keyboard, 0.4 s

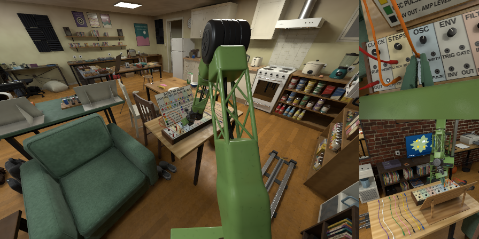R 30 618 804, -36 82 45, 78 0 63, 9. Base. Head -2 35. Camera 1493, 0 57 82, 100 0 0

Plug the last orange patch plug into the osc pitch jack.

> f9 x9
